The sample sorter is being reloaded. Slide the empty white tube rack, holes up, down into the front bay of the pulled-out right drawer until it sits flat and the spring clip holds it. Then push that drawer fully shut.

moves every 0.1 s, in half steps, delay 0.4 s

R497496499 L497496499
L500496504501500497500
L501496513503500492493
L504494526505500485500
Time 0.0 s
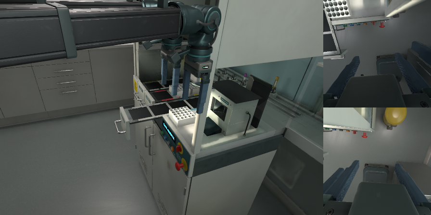C531 R528580389500600500538500408080e508517372 L510580415500600500538500407080e487517406

L504492539509500479493
L508488553511500472500
L509482563513498467494
L510476569516498464500
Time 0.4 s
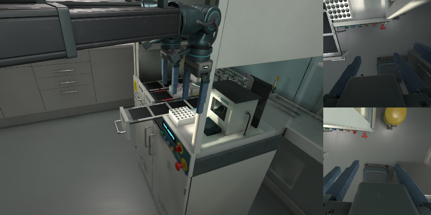C531 R528580389500600500538500408080e508517373 L511580417503600502538500407073e486517406

L511468571518500463493
L511462571515500462500
L511458571515500462493
L511452573515498462500
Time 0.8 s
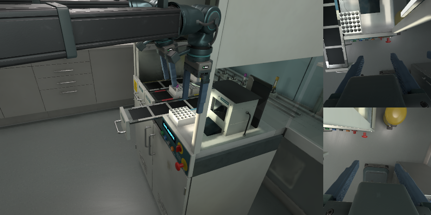C531 R528580389500600500538500408080e508517372 L513577431526596511538500408060e475517413

L511446571515498462493
L508440570515498462500
L508438565516500464496
L508442559515500468500
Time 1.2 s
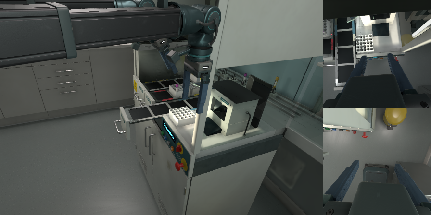C531 R528580389500600500538500408080e508517372 L516570446550584521538500408046e463517420

L506448549513500473500
L503458535509498479500
L501468523505498485500
L500480511503500492500
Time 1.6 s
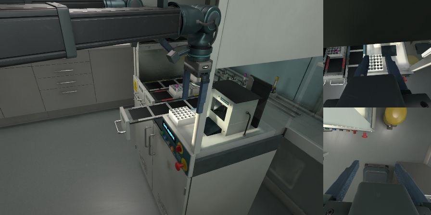C531 R528580389500600500538500408080e508517373 L518559460569566529539500408035e454517427

hold
L499494498
hold
hold
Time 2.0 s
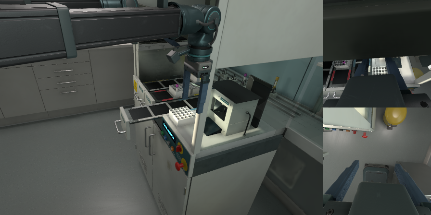C531 R528580389500600500538500408080e508517373 L518553466576557532539500408035e451517431

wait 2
R499500498 L497500499
R499508498e502512499 L497506499e501512502
R499516498e502522499 L499516498e501522502
R499524496e502528499 L499524496e502528499
R499534496e500538500 L499532496e502538499
R497540497e500542500 L497540497e501542502
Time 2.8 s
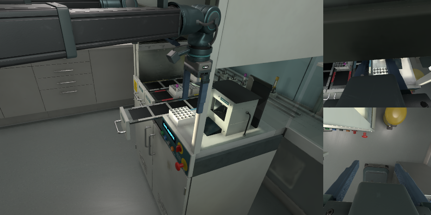C531 R528580389500600500538500408080e508517373 L519553466576557532539500408035e451517431

R497548499e501546502 L499546498e503546503
R497552499e501546502 L499552498e506546504
R499556498e503546501 L499554498e505546502
R499556498e503546501 L497550497e503546503
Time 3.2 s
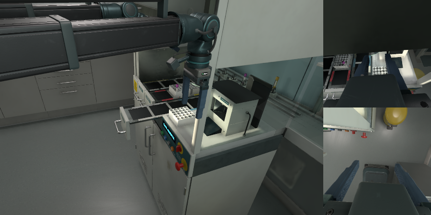C531 R528587389500600500538500408080e508525372 L519560466576557532539500408035e451525431

R499556498e503546501 L497548497e503546501
R499554498e502546499 L497546499e503546501
R499558498e500546500 L499548498e503546503
R499558498e500546500 L499550498e503546503
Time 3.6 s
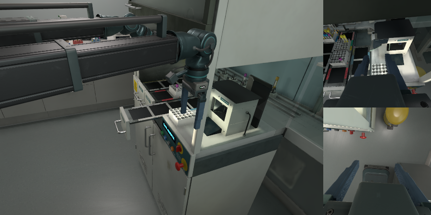C531 R528597389500600500538500408080e508535372 L519571466575558532539500408035e452535431

R497556497e500546500 L499548498e503546501
R497556497e500546500 L497548499e503546501
R497556499e500546500 L497548497e503546501
R499556498e503546501 L499548496e503546501
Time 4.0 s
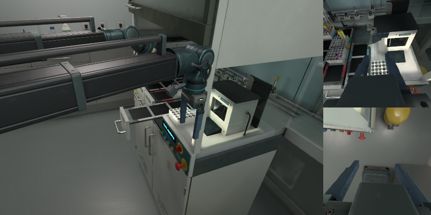C531 R528607389500600500538500408080e508545373 L519581466575558532539500408035e452545431

R499554498e503546501 L499546498e503546501
R499554498e502546499 L499546498e501546502
R499554498e501546502 L497546499e501546502
R497554499e500546500 L497546499e503546501
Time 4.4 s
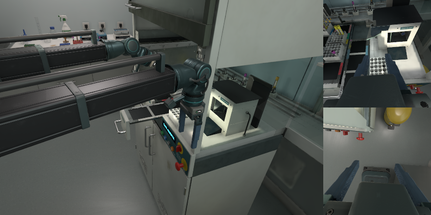C531 R528615389500600500538500408080e508552372 L518589466575558532539500408035e452552431

R497554499e500546500 L499546498e503546501
R497556499e500546500 L499550496e503546501
R499556498e502546499 L499548496e503546501
R499556498e502546499 L499548498e503546501
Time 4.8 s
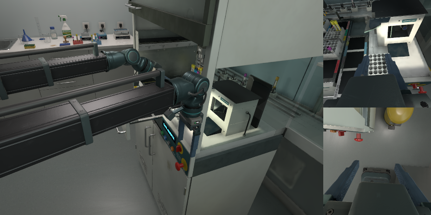C531 R528627389500600500538500408080e508565373 L519600466575558532539500408035e452565431

R499556498e502546499 L499548498e503546501
R499556498e502546499 L497548499e503546501
R499556498e500546500 L497548499e501546502
R499556496e500546500 L497546499e501546502
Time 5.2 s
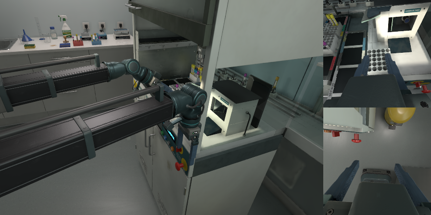C531 R528637389500600500538500408080e508575373 L519611466575558532539500408035e452575431

R499556496e500546500 L499546498e503546501
R499554498e500546500 L499546498e502546499
R497550499e501546502 L499542498e500546500
R497544499e501546502 L499536498e497546499
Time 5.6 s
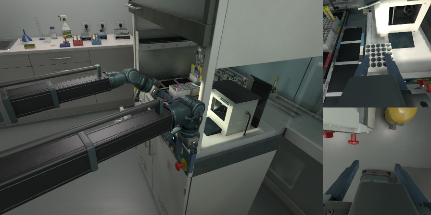C531 R528647389500600500538500408080e508585373 L518621466575558532539500408035e452585431

R497532499e500536500 L497526497e497536499
R499518498e503524501 L497516497e500524500
R499506498e503510501 L499506498e501510502
L499500498
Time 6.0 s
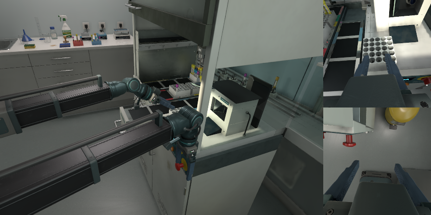C531 R528657389500600500538500408080e508595372 L519630466575557532539500408035e452595431

hold
hold
L510496503
L522500506498500501500
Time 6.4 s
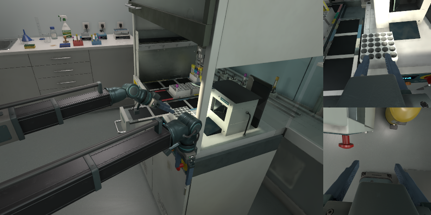C531 R528661389500600500538500408080e508598372 L519634466576557532539500408035e452598431

L539502513499500503500
L550504517500500504500
L550506519500500504500
L545506517498500505500
L532506511498500505500
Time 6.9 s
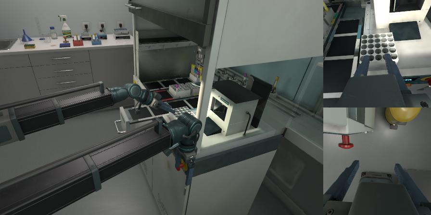C531 R528661389500600500538500408080e508598372 L522634467575558532539500408035e456598433

L519508505498500507500
L510508503498500507500
L507508502497500508500
L504508500496500506500
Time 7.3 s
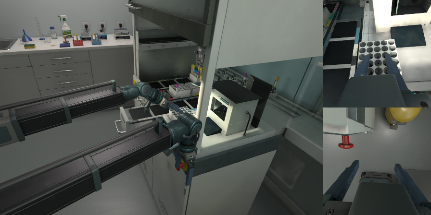C531 R528661389500600500538500408080e508598372 L532636471573561531539500408035e467598437

L504508500496500506500
L502506499498500507500
L502506499498500505500
hold
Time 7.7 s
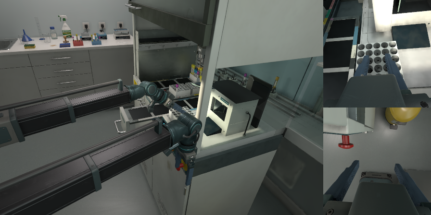C531 R528661389500600500538500408080e508598372 L534639472570565530539501408035e470598439

hold
hold
L499496498500502500465
hold
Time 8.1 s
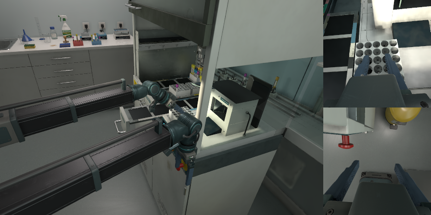C531 R528661389500600500538500408080e508598372 L535641472567568529539500408035e473598440

L499496498500500500500
hold
hold
hold
L500500500
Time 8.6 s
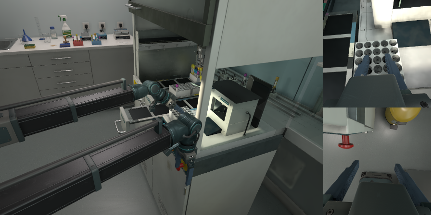C531 R528661389500600500538500408080e508598372 L535641472567568528538500408035e473598440

hold
L500496500500500500500
L499490498503500497500
L497484499503500492500
L497478497505500490500
L495476498505500490500
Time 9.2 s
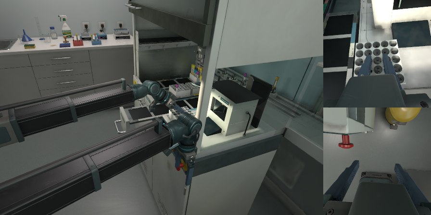C531 R528661389500600500538500408080e508598372 L535641472567568529539500408024e473598440

L495474498505500490500
L495476498505500490500
L497478497505500490500
L497482497
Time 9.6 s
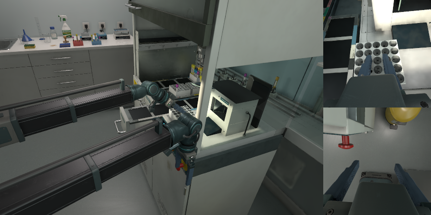C531 R528661389500600500538500408080e508598372 L535639472571564530539500408024e470598439

hold
hold
hold
hold
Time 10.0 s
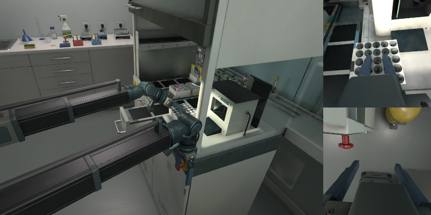C531 R528661389500600500538500408080e508598372 L534635472575558532539500408024e467598437

L486494503
L471494509
L450494515
L435494521
L418494528
L409496531
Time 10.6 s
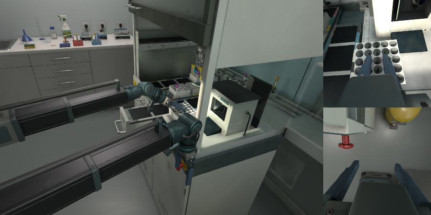C531 R528661389500600500538500408080e508598372 L533635473575558532539501408024e465598438

L403496531500502500500
L403496531
L404496533
L404498533
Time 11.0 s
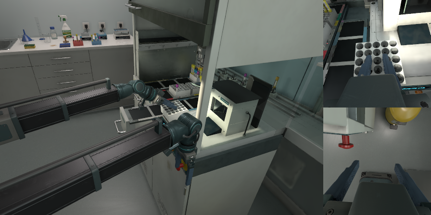C531 R528661389500600500538500408080e508598372 L519635478575558532539500408024e450598442

L412502528499500503500
L422508520496500506500
L432516512495500510500
L441520504494500513500
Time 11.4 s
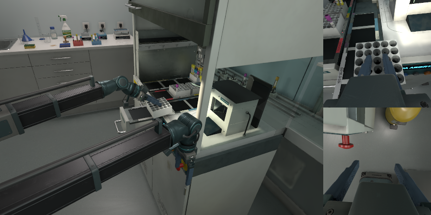C531 R528661389500600500538500408080e508598372 L499635485575558531538500407024e432598448

L454518498496500512500
L470512499497500510500
L484504498
hold
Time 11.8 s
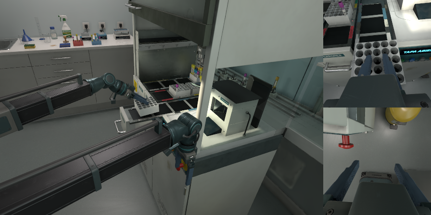C531 R528661389500600500538500408080e508598372 L483638489572563529538500407024e422598451

hold
hold
L499496498
hold
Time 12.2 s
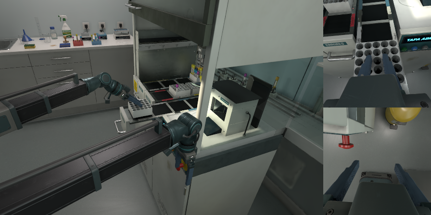C531 R528661389500600500538500408080e508598372 L478641489569567528537500407024e420598452

L499494496
hold
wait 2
R499500498 L499500498
R499510498e500514500 L499510498e501514502
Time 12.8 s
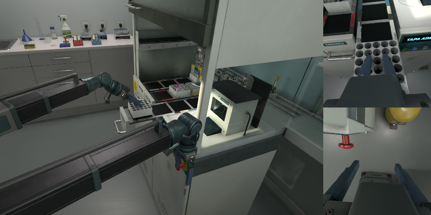C531 R528661389500600500538500408080e508598372 L478640489569567528538500407024e420598451

R499520498e500524500 L499518498e500524500
R499520498e500524500 L499518498e500524500
hold
L499500496
hold
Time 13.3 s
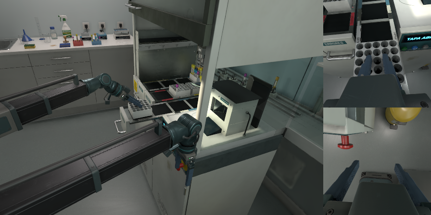C531 R528664389500600500538500408080e508600372 L478643489569567528537500407024e420600452

hold
L499500496498500501510
L499498496500500500500
hold
L499496496
hold
L499494498502498499500
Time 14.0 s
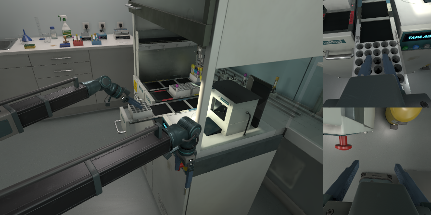C531 R528665389500600500538500408080e508602373 L478644489569567528538500407024e420602451

L497494499
L497492497501500497500
L497492499
L499486498502500495500
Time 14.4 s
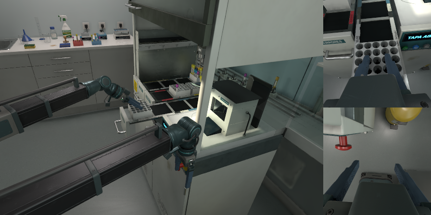C531 R528665389500600500538500408080e508602372 L478644489569566528538500407034e420602451

L497480497503500492500
L484474491504500488500
L469472486506500487500
L446480476
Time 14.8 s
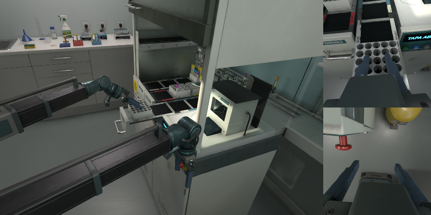C531 R528665389500600500538500408080e508602372 L478643489570565529538500408034e419602451

L426490469
L413502463499500503500
L407512461497500508500
L413526463493500516500
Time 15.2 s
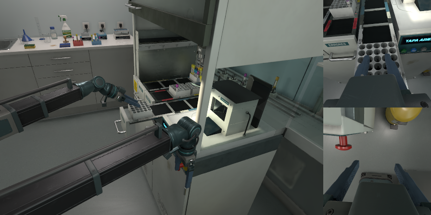C531 R528665389500600500538500408080e508602372 L472639486575559531538500408034e411602446

L423538468492500523500
L453544480489500528500
L481544490488500528500
L497538497489500526500
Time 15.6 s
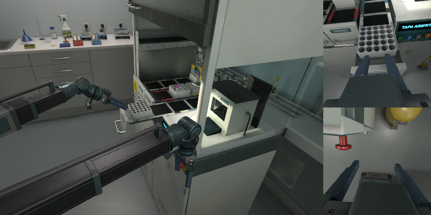C531 R528665389500600500538500408080e508602372 L453642479572563530538500408034e396602439

L501530497492500523500
L501518497495500515500
L499510498495500510500
hold
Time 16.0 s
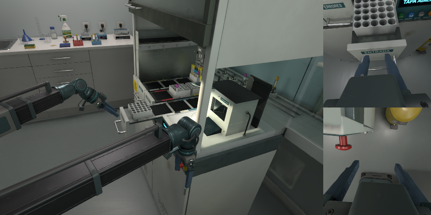C531 R528665389500600500538500408080e508602373 L447651476558578524538500408034e398602440

L499498498
hold
hold
L510496503
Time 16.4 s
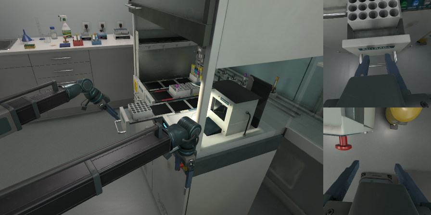C531 R528665389500600500538500408080e508602373 L448654476552583521538500408034e402602442

L523496508
L532496511
L537496513
L548496518
L563496525
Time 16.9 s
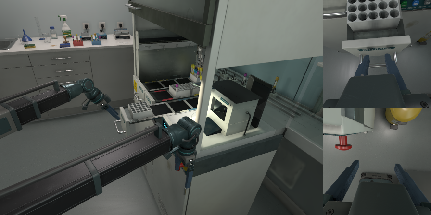C531 R528665389500600500538500408080e508602372 L449654477552583521538500408034e403602442

L574496529
L579496531
L579496531
L578496530
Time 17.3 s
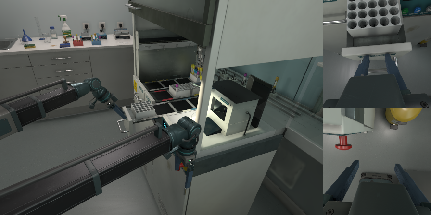C531 R528665389500600500538500408080e508602373 L459654481551583521538500408034e413602448

L578496530
L576496530
L571494528
L566494526
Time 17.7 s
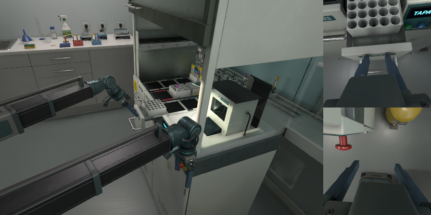C531 R528665389500600500538500408080e508602373 L475654488551583521538500408034e428602455

L553494520
L540494514
L527494509
L520494507
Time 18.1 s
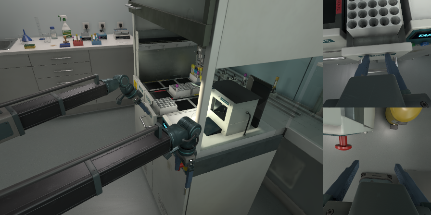C531 R528665389500600500538500408080e508602372 L489655493551583521538500408034e439602460

L517494504
L515494505
hold
L505496502
